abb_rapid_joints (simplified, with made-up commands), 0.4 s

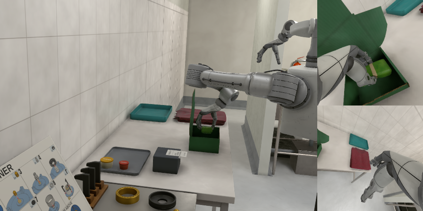R joints 32 142 -43 106 -35 45 162, 439 -513 445, 0 0 -100, 100 0 0, 104, tips 9 -10 133, 25 112 135, 7 113 135, -11 113 131. L joints 90 20 -87 90 -122 94 -60, 569 -57 92, 0 0 -100, -87 -49 0, 41, tips 14 -22 134, 25 -79 136, 6 -79 136, -11 -79 132. Torso joints 758. Base. Camera -318 1487 626, 61 -76 -23, -78 -63 4
T_ROB_R: MoveAbsJ [31.9,142.3,-43.1,105.8,-35.0,44.8,162.4], v10, fine, tool0;
T_ROB_R: g_MoveTo 103.7;
T_ROB_R: Set_thumb [8.8,-10.0,133.1];
T_ROB_R: Set_index [24.9,112.2,134.9];
T_ROB_R: Set_middle [6.5,112.7,135.3];
T_ROB_R: Set_ring [-11.4,113.1,131.3];
T_ROB_L: MoveAbsJ [90.1,19.5,-87.4,90.2,-121.7,93.8,-59.5], v10, fine, tool0;
T_ROB_L: g_MoveTo 40.7;
T_ROB_L: Set_thumb [13.8,-21.8,134.2];
T_ROB_L: Set_index [25.2,-78.8,135.9];
T_ROB_L: Set_middle [6.2,-78.5,135.7];
T_ROB_L: Set_ring [-11.2,-79.1,131.6];
Set_torso [757.6];
Set_base [0.0,0.0,0.0];

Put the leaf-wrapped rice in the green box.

T_ROB_R: MoveAbsJ [32.0,142.4,-43.2,105.8,-35.0,44.8,162.4], v10, fine, tool0;
T_ROB_L: MoveAbsJ [85.9,16.5,-90.9,87.0,-125.9,90.5,-57.7], v150, fine, tool0;
T_ROB_L: g_MoveTo 37.3;
T_ROB_L: Set_thumb [14.0,-24.3,133.9];
T_ROB_L: Set_index [24.8,-78.4,135.7];
T_ROB_L: Set_middle [6.2,-77.9,135.6];
T_ROB_L: Set_ring [-11.2,-78.9,131.5];
